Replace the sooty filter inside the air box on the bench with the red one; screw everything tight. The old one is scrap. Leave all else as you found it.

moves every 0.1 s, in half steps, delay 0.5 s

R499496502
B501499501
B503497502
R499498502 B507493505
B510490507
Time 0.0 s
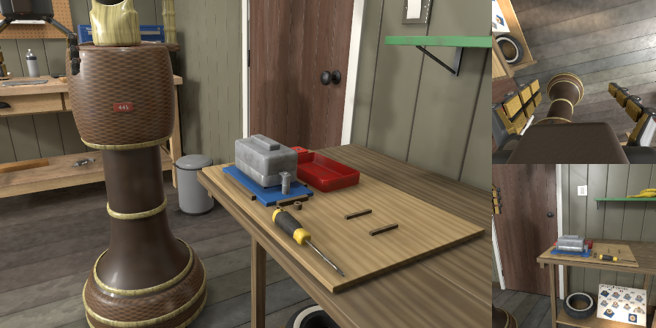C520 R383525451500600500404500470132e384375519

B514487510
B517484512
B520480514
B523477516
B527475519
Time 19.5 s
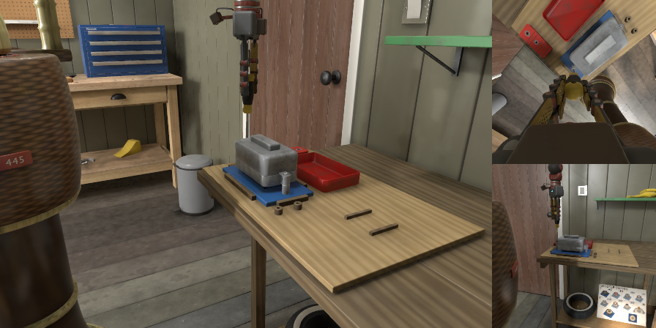C520 R500535481499600500489500401031e430390458

R497502500499382499500
R497502500500380497500
R497502500500380497500
R497502500500382497500
R496502501500382497500
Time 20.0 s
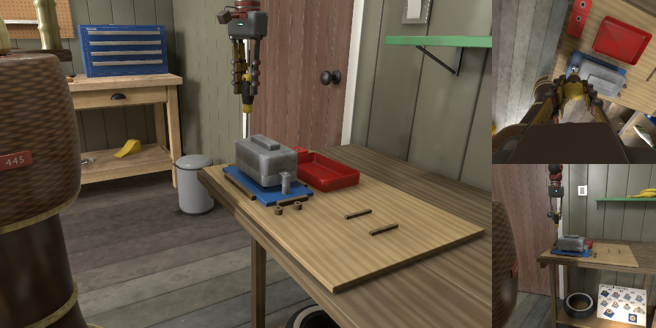C520 R500535481499600500584501445031e430391458

R496502501500382497500
R496500501500390497500
R496494501500430497500
R497486500500480497500
R499484499500542497500
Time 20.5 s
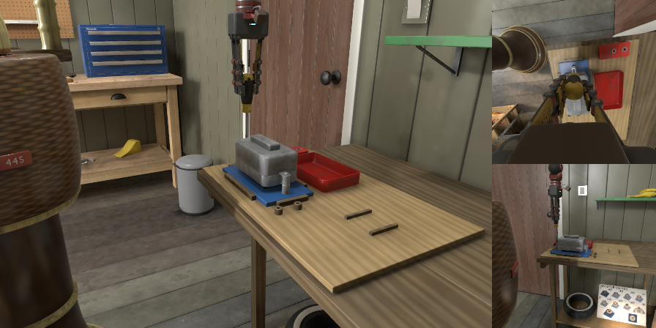C520 R500535482499600500587501549031e430391458

R497490497501592499500
R495498497500614500500
R497498500499616501500
R499498499499616501500
R499496499500616500500
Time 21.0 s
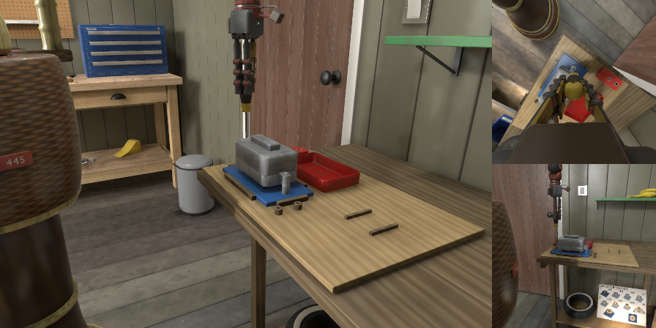C520 R500534482500600500546500589031e429390459

R497496497500618500500
R495494497500618500500
R495496497500618500500
R496496498500616500500
R496496498499616501500
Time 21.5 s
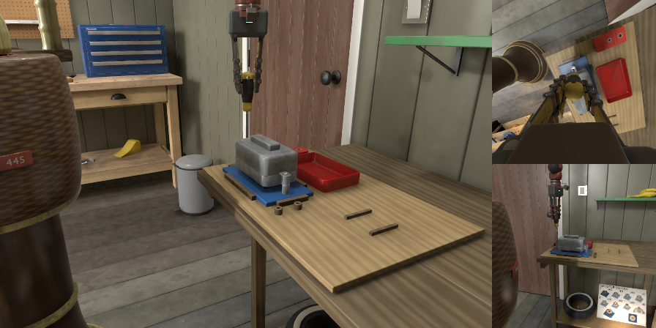C520 R500534482499600500600501505031e429390458

R497496500499618501500
R496496501500618500500
R494496500500618500500
R494494500500618500500
R494494500500616500500
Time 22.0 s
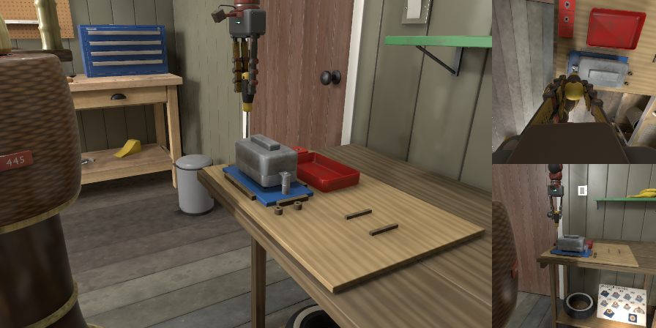C520 R500534481500600500550500414031e429390458

R496496501500616500500
R496496501499618501500
R496496501499618501500
R497496503499618499500
R497496503499618499500
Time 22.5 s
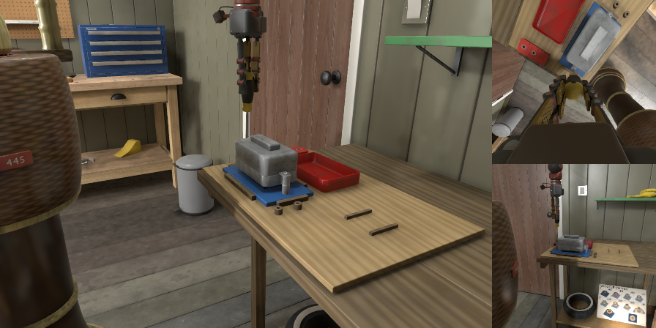C520 R500534481500600500446500416031e429390458

R496496501500608500500
R496504501500568500500
R497510500500526500500
hold
hold
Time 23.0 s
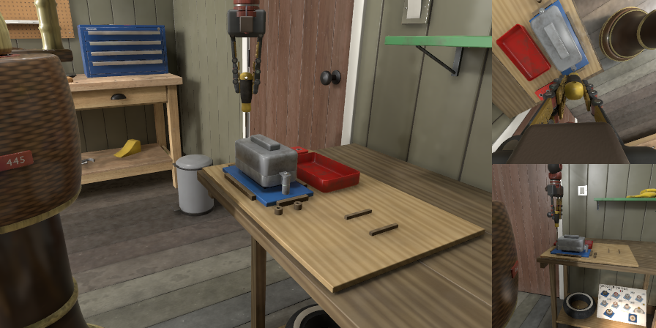C520 R499534482500600500400500509031e428390458

hold
R496504498501450499500
R496504498501402499500
R496504498501384499500
R496504498501382499500
R497504497501380499500
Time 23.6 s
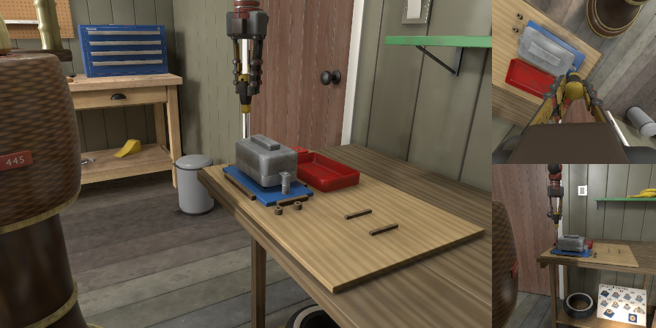C520 R499535482499600500413499549031e429391458

R497504497501380499500
R497504497501380499500
R496504498500380497500
R496504498500380497500
R496504498500380497500
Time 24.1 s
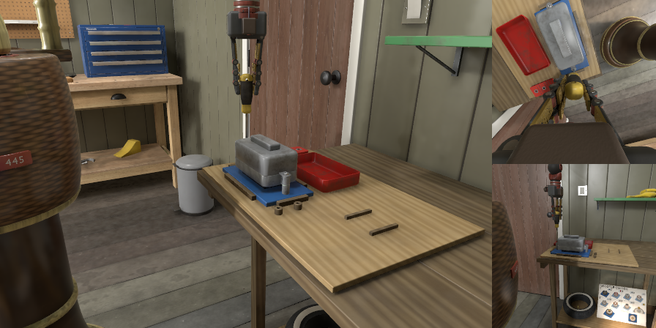C520 R499535481499600500403499474031e429391458

R499504499501380499500
R497504500500380500500
R497504500500380497500
R497504500500380497500
R496504498500380497500
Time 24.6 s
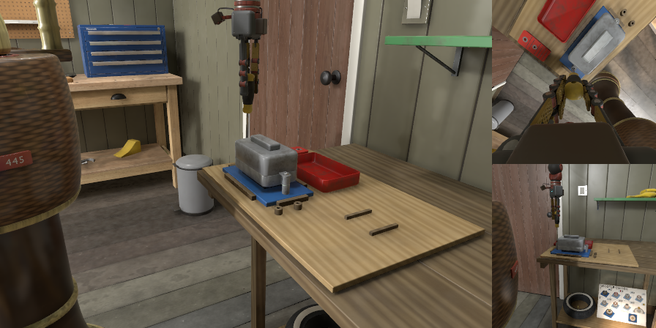C520 R500535481499600500479500402031e429391458

R496504498500380497500
R494504500500380497500
R496504501499380499500
R496504501497380497500
R494504500500380497500
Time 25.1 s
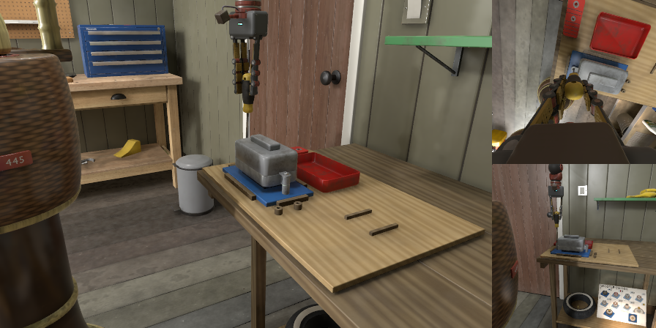C520 R500535482499600501577501436031e430391458

R496504498500380497500
R496502498500388497500
R496494498500428497500
R497486500500480497500
R497486500500542497500
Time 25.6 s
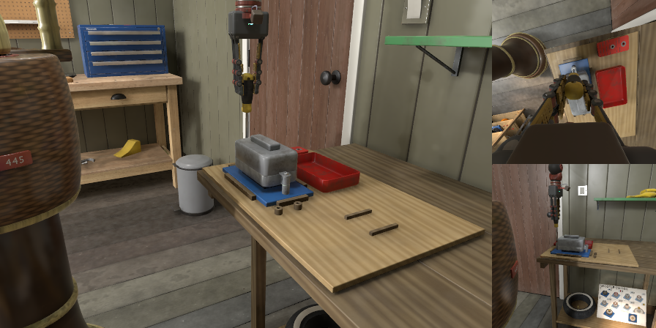C520 R500535482498600500592501539031e430392458

R497490500499592499500
R495498497500614500500
R499498499500616500500
R499498499499616501500
R497496497499618501500
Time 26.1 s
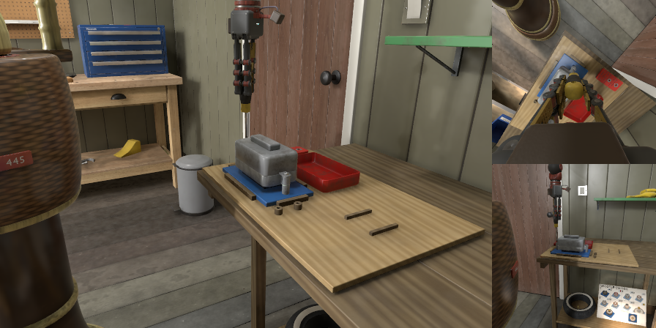C520 R500535482499600500543500590031e429391458

R497496497500618500500
R496496498500618500500
R496496498500618500500
R496496498499616501500
R496496498499616501500
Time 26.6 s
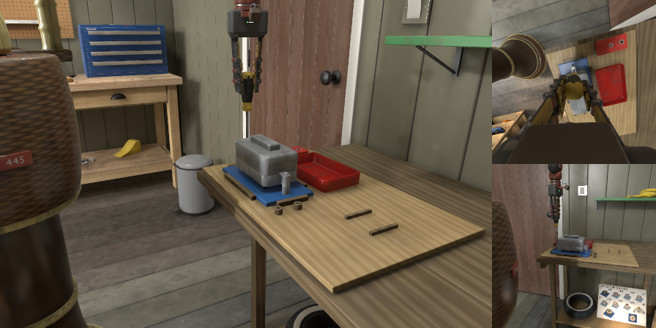C520 R500534482500600500599500516031e429391458

R496496498500618500500
R494496500499618499500
R493494498500618500500
R494494500500618500500
R494496500500618500500
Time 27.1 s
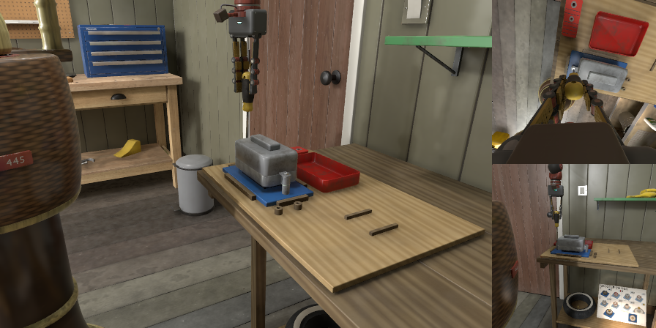C520 R500534481499600500559500419031e428391458

R496498501500616500500
R496496501500616500500
R496494501500618500500
R496496501499618501500
R496496501499618501500
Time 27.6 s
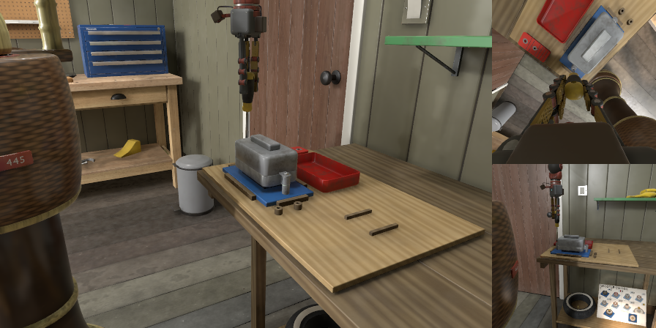C520 R500534481500600500455500410031e428390458

R497498503499610499500
R499502501499568499500
R496508501500524500500
R497506500501504499500
hold
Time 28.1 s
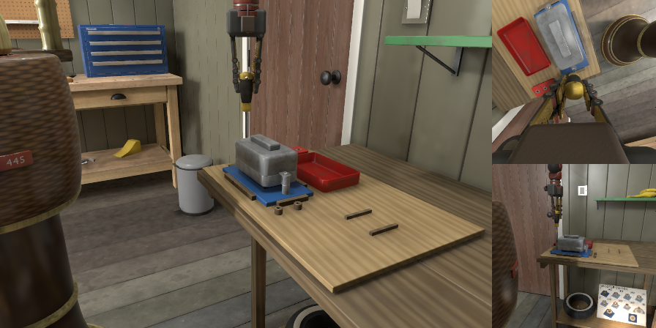C520 R499534481499600500400499498031e428390458

hold
hold
R497504500501452499500
R497504497501402499500
R497504497501382499500
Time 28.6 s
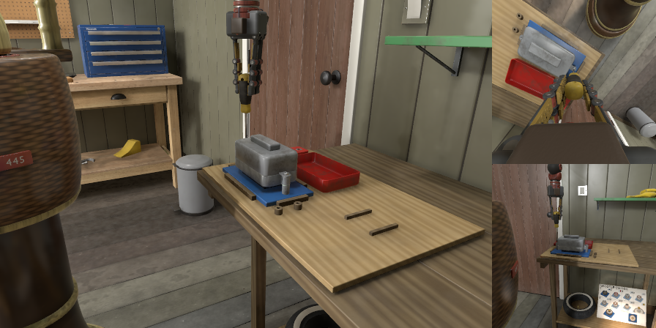C520 R499535482499600500413500549031e429391458

R497504497501380499500
R497504497500380497500
R497504497500380497500
R499504499500380497500
R499504499501380499500
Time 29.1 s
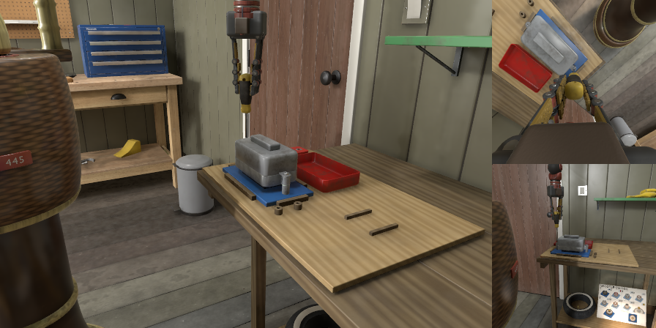C520 R499535481499600500401499517031e429391458

R499504499501382499500
R497504500500382497500
R497504500500380497500
R497504500500380497500
R497504500499380499500
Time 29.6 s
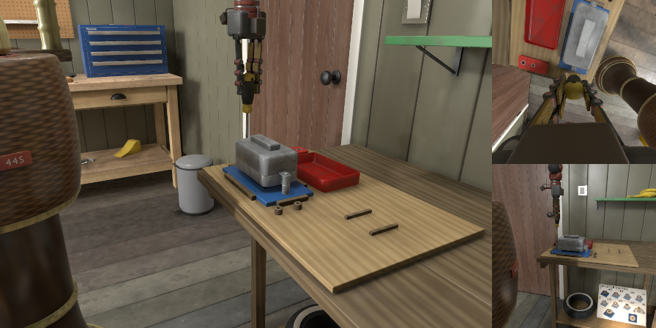C520 R500535481499600500440500420031e429391458

R497504500499380499500
R497504500499380499500
R494504500500380497500
R494504500500380497500
R494504500500380497500
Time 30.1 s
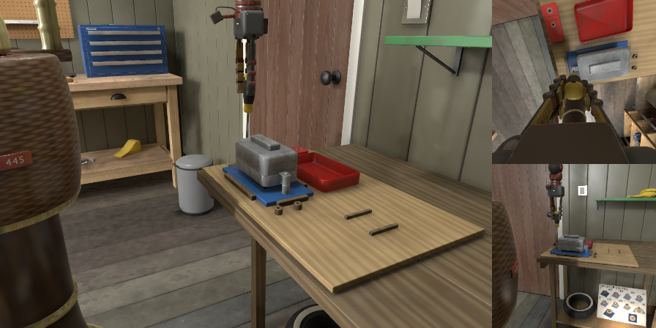C520 R500535481499600501543501410031e429392458

R496504501500380497500
R494504500499380496500
R494504500499380496500
R496502498500388497500
R497494500500428497500
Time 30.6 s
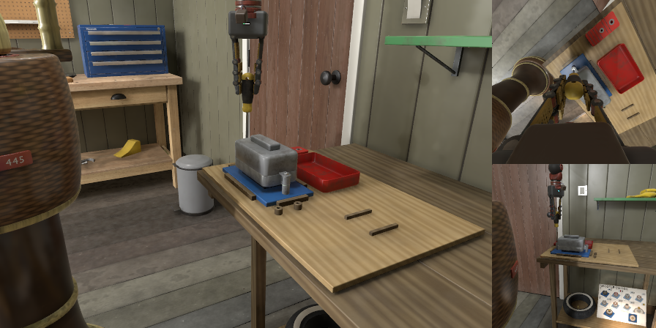C520 R500535482499600501600501496031e429392458

R499486499500480497500
R499486499500542497500
R497492500500590497500
R496498498499612499500
R499498499500618500500
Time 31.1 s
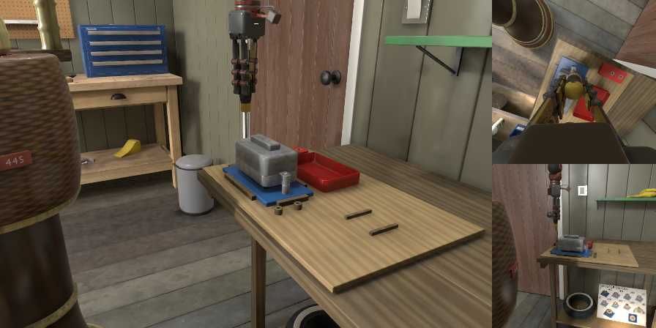C520 R500535482498600500551501586031e429392458

R500498500500618500500
R499496499499618501500
R497496497499618501500
R497496497500618500500
R497496497500616500500
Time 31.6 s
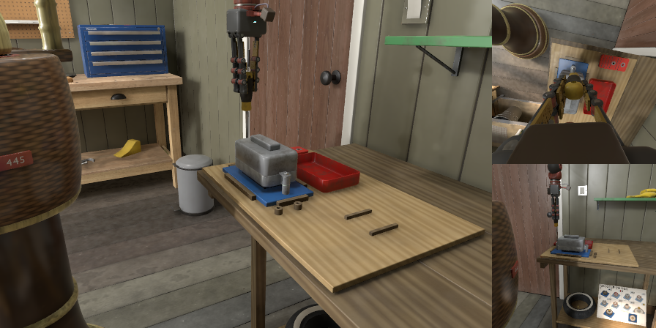C520 R500534482500600500583500556031e428391458

R496496498500616500500
R496496498500618500500
R496496498500618500500
R495496497500618500500
R495496497500618500500
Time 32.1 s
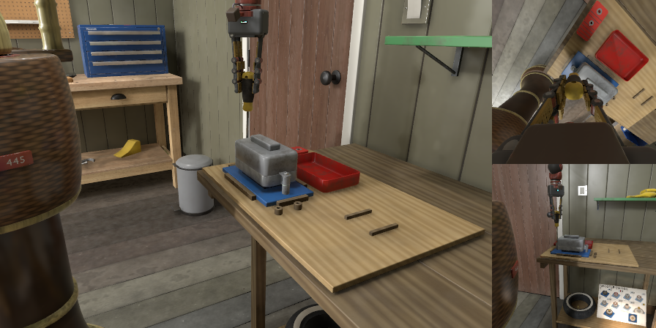C520 R500534482499600500588500452031e428391458

R494496500500616500500
R494494500499616501500
R494496500499618501500
R496496501500618500500
R496496501499618499500
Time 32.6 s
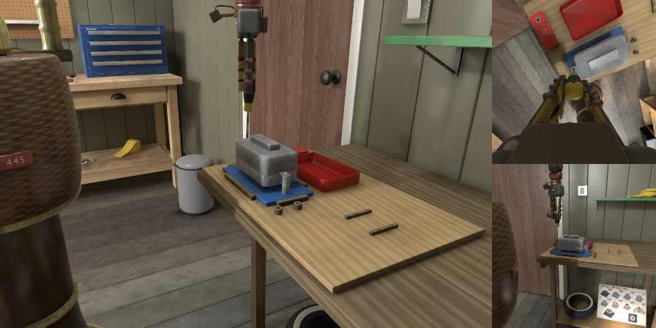C520 R500534481500600500498500400031e428391457

R496494501499618499500
R494496503500616500500
R494498503500608500500
R496504501500570500500
R497508500500526500500
